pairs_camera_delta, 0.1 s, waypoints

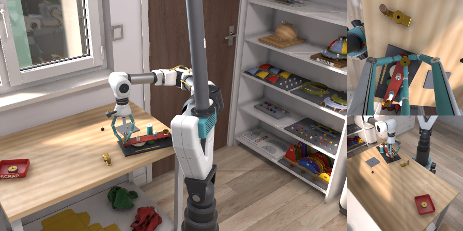R -241 118 1879, -1 88 48, -23 -47 85, 23, tips 0 -18 199, 16 7 199, -15 11 199. Base. Camera 1854, 1 -87 -49

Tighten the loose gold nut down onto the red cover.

position x=+0 y=-1 z=-1 rotation rx=-0.5 ry=+43.8 rz=+24.2 grip=-14 thumb thumb_x=+0 thumb_y=+10 thumb_z=-3 index index_x=-17 index_y=-6 index_z=-6 middle middle_x=+14 middle_y=-11 middle_z=-6 | base forward=+0 left=+1 turn_left=+0.0
